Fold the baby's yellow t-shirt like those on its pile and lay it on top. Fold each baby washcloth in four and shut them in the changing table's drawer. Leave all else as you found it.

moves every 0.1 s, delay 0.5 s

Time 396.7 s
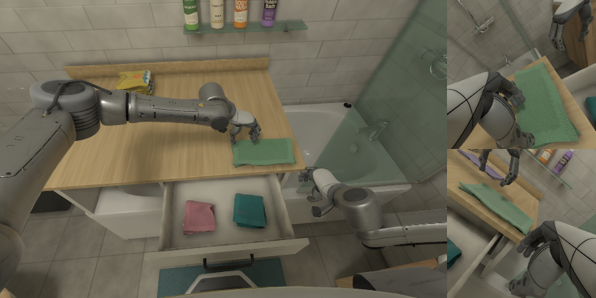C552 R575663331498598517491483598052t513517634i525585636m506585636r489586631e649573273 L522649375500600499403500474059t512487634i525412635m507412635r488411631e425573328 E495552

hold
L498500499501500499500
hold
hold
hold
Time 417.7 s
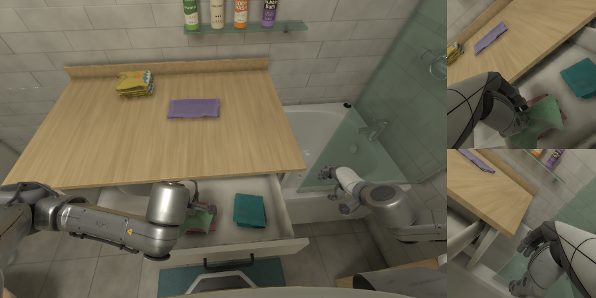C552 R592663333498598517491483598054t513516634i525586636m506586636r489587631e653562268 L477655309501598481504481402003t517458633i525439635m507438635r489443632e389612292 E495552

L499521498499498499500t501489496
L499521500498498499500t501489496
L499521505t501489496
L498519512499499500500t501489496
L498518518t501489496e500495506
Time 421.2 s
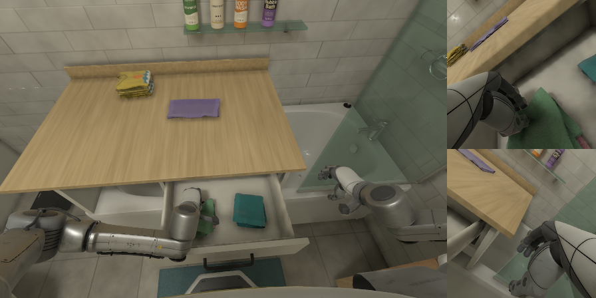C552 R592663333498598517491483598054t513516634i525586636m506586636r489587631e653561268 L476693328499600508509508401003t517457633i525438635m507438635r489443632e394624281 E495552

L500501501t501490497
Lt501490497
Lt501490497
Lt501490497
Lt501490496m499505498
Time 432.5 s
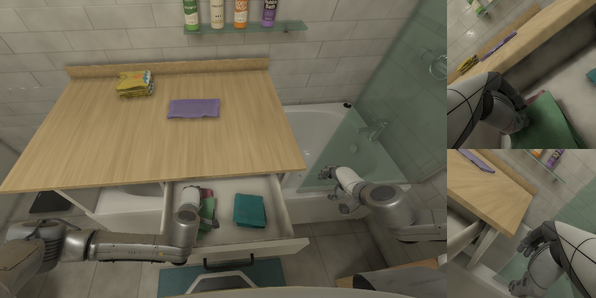C552 R592663333498598517491483598054t513516634i525586636m506586636r489587631e653561268 L475690331498598521509521403002t517457634i525439636m506439636r489445632e394628276 E495552

L499501500503500501500t500501500i500499500m500499500r500499500
L499500501503500501500t500502500i500497500m500497500r500497500
L499500501503500500500m500499500
L500499501t499505500i500495500m500495500r500494500
L500496499502500500500t500501500i500499500m500499500r500499500
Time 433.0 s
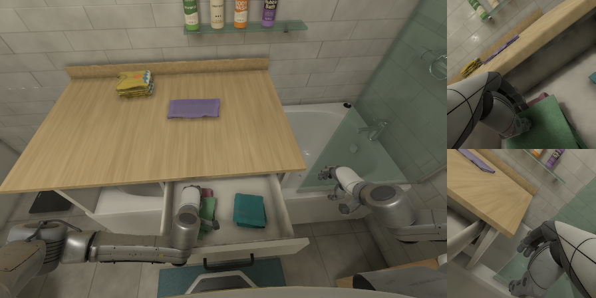C552 R592663333498598517491483598054t513516634i525586636m506586636r489587631e653561268 L475690332498596527509527404014t516465635i525435635m507434635r489434631e395628275 E495552

L500489497501500500500t499504500i500496500m500496500r500496500e497495505
L499481493499500500500t500501500i500499500m500499500r500499500e494493505
L499471488495500500500t499505500i500495500m500495500r500495500e492491505
L498465483492500499500t500501500i500499500m500499500r500499500e490491504
L496462483492500499500t499504500i500496500m500496500r500496500e489490505
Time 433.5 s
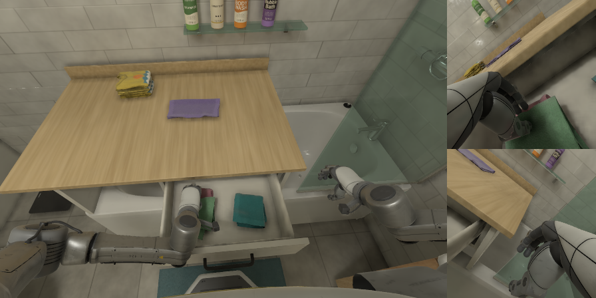C552 R592663333498598517491483598054t513516634i525586636m506586636r489587631e653561268 L475689333497595531509531405022t515469635i525430635m507430635r488429631e395629275 E495552

L490463485493500500500t499504500i500496500m500496500r500496500e487488504
L484465487495500500500e483485502
L478467488495499500500e478482500
L472469488495499500500e474479498
L473474490496500500500e474478497
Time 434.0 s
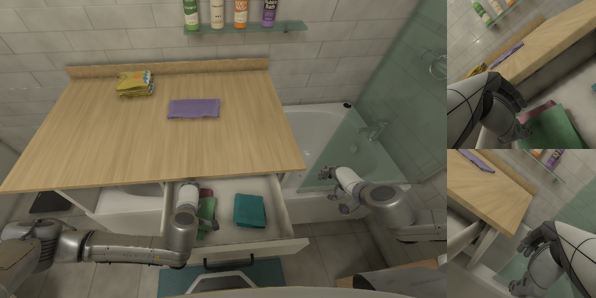C552 R592663333498598517491483598054t513516634i525586636m506586636r489587631e653562268 L475678328498597526509526404032t515473635i525425635m507425635r488425631e392626276 E495552

L483486494
L494496497499500500500
hold
hold
Ri500502500
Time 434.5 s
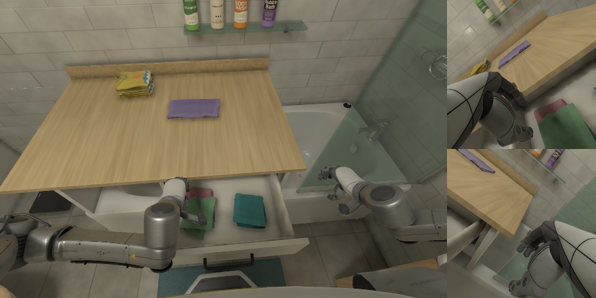C552 R592663333498598517491483598054t513516634i525586636m506586636r489587631e653562268 L467660321499599516510516402039t514477635i525421635m507421635r488421631e382618275 E495552

Rt502513501i501516499m500508501r500502501
Rt508544496i502541491m500530501r499516501
Rt513568483i503556478m499555492r497538496
Rt514570469i502548472m498560481r494555482
Rt511550468i501526480m498543479r494545480
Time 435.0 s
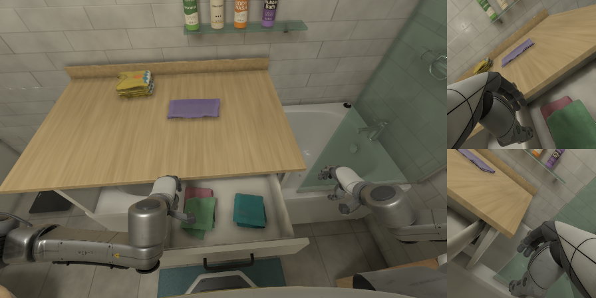C552 R592663333498598517491483598054t513516634i525586636m506586636r489587631e653562268 L463656320499599514509514401039t514477635i525421635m507421635r488421631e378615274 E495552

Rt506524480i500510490m499520486r496524485
Rt501504497i501504496m500510490r498511491
Rt499498502i501496504m500490507r499502498
Rt499495502i502486513m500433522r502463518
Rt498489499i502471522m501389492r506406507
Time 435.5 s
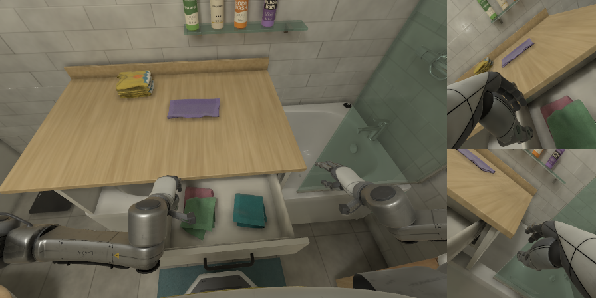C552 R592663333498598517491483598046t525580621i528643616m506640629r485626627e653562268 L463656320499599514509514401039t514477635i525421635m507421635r488421631e378615275 E495552

Rt498486498m501403445r508395460
Ri501485509m502451439r505435433
Ri500491504
Rt500497499m500500492r500501481
Rt500498500i500496502m500500497
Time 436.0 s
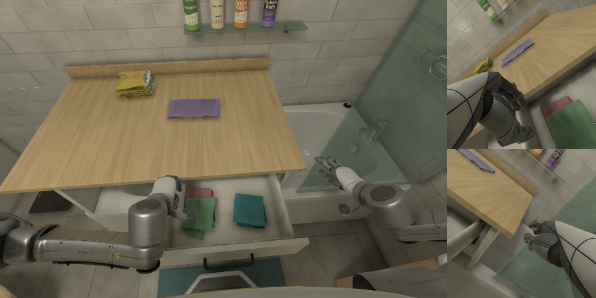C552 R592663333498598517491483598027t529600605i530648612m505640629r482643618e653562268 L463656320499599514509514401039t514477635i525421635m507421635r488421631e378615275 E495552

R496499499500499500500m500500497 L497501500500501500500
R485496498498496499500 L489500501499503500500
R474493497497492498500 L481499502498506500500
R466491497496489498500m500500497 L476498503498508500500
R464491496496488498500 L474498504498509500500
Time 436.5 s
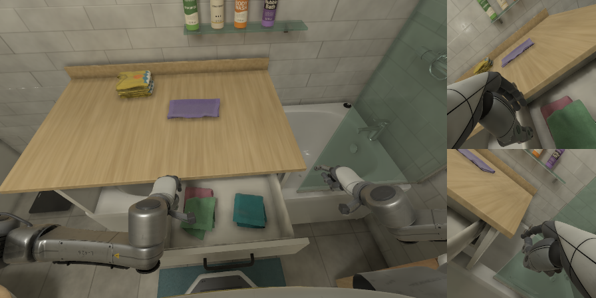C552 R592663333498598517491483598000t528587602i531620630m506542576r489541564e653562268 L463656320499599514509514401039t514477635i525421635m507421635r488421631e378615275 E495552

R464492496495487498500e494498519 L473498504497509501500e470461492
R464492495495486498500m501500497e493497522 L471498504497510501500e470455491
R462492496494485498500 L470498504497511500500
R460493495494485498500 L468498504497511500500
R459495495494485498500 L467497504496511500500
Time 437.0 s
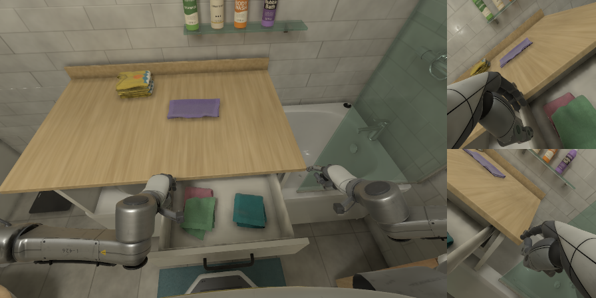C552 R583660332499599513481487597000t527586602i531619631m505543575r489541563e652562271 L457656321499599512502512401039t514477635i525421635m507421635r488421631e371608272 E495552

R459496495494484498500 L467497505496511500500
R459498494494484497500m500500497e480500539 L468497505497511500500
R460500494495483496500 L469498505497511501500
R460501494495483495500 L469498505497511501500
R460502494495483494500 L471498505497510501500
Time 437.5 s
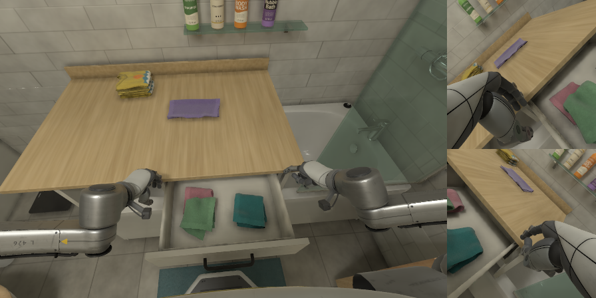C552 R565656330500600504457497590000t527586602i531619631m506543573r489541563e648564282 L442654323499600506484506402039t514477635i525421635m507421635r488421631e357588265 E495552

R460503494495483494500m500500497 L473498503497509500500
R461503494495482494500e458492546 L475498503497508500500
R462503493495482494500 L477498503498508500500
R462504492495483494500 L482498503498506501500
R463505491495483494500 L490499501499503501500
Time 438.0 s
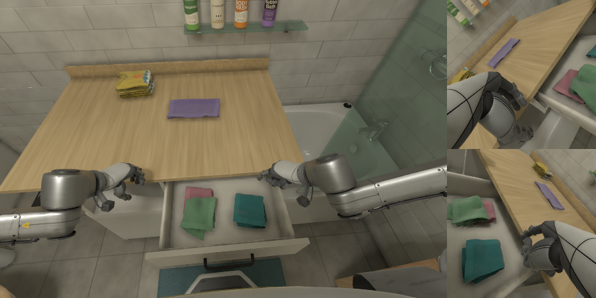C552 R544655327507600495433508574000t527586602i531619631m506544572r489541563e638567301 L426653326499600500464500407039t514477635i525421635m507421635r488421631e350568258 E495552

R463505490496483494500
R463506486497483493500e441489533
R464508482498484492500
R465510479498485492500
R468512478498485492500
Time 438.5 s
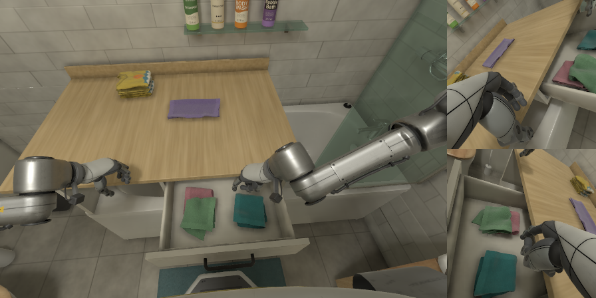C552 R525657324520597490416522549000t527586602i531619631m505544570r489541563e617566323 L414652328498600496451495413039t514477635i525421635m507421635r488421631e348556255 E495552

R473514480498486492500
R479516484498487493500
R485521487499490495500
R489527490500493497500e470513500
R492534492500494498500e476518498
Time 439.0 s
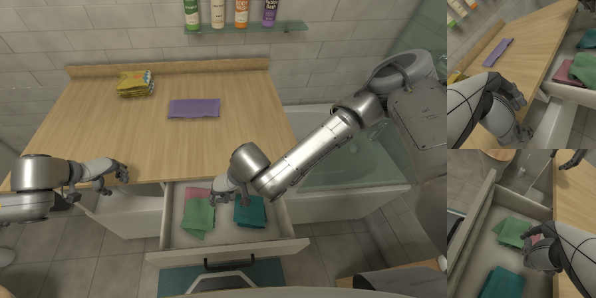C552 R507660316536593493409537521000t527586602i531619631m505544570r489541563e587564338 L413651327498600495451495413039t514477635i525421635m507421635r488421631e349555255 E495552

R493538494500495499500
R495540495500495499500
R498536496500496499500
R500522497
R500508498
